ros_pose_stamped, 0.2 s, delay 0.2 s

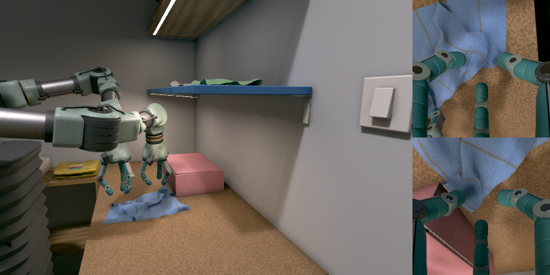R 571 108 71, 6 17 -98, -65 76 9, 42, tips 0 -29 147, 25 15 147, -25 14 147. L 441 42 74, 6 -15 -99, -97 -22 -2, 42, tips 0 29 147, 25 -14 147, -25 -14 147. Base. Camera 458 -804 385, 31 94 -17, 95 -31 1
right_pose: {position: {x: 0.5714, y: 0.1080, z: 0.0712}, orientation: {x: -0.342, y: 0.935, z: 0.070, w: 0.057}}
right_gripper: {position: 0.0415}
right_thumb: {thumb_x: 0.0000, thumb_y: -0.0289, thumb_z: 0.1467}
right_index: {index_x: 0.0249, index_y: 0.0148, index_z: 0.1466}
right_middle: {middle_x: -0.0246, middle_y: 0.0143, middle_z: 0.1469}
left_pose: {position: {x: 0.4411, y: 0.0419, z: 0.0739}, orientation: {x: 0.779, y: -0.622, z: 0.068, w: 0.040}}
left_gripper: {position: 0.0422}
left_thumb: {thumb_x: 0.0000, thumb_y: 0.0293, thumb_z: 0.1471}
left_index: {index_x: 0.0252, index_y: -0.0144, index_z: 0.1469}
left_middle: {middle_x: -0.0252, middle_y: -0.0144, middle_z: 0.1469}
base: {forward: 0.0000, left: 0.0000, turn_left: 0.000}

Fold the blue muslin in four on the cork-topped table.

right_pose: {position: {x: 0.5722, y: 0.1008, z: 0.0715}, orientation: {x: -0.342, y: 0.936, z: 0.066, w: 0.053}}
right_gripper: {position: 0.0421}
right_thumb: {thumb_x: 0.0000, thumb_y: -0.0284, thumb_z: 0.1467}
right_index: {index_x: 0.0250, index_y: 0.0150, index_z: 0.1466}
right_middle: {middle_x: -0.0247, middle_y: 0.0139, middle_z: 0.1468}
left_pose: {position: {x: 0.4403, y: 0.0394, z: 0.0736}, orientation: {x: 0.786, y: -0.614, z: 0.063, w: 0.037}}
left_gripper: {position: 0.0425}
left_thumb: {thumb_x: 0.0000, thumb_y: 0.0294, thumb_z: 0.1471}
left_index: {index_x: 0.0246, index_y: -0.0144, index_z: 0.1469}
left_middle: {middle_x: -0.0246, middle_y: -0.0144, middle_z: 0.1469}
base: {forward: 0.0001, left: 0.0000, turn_left: 0.000}
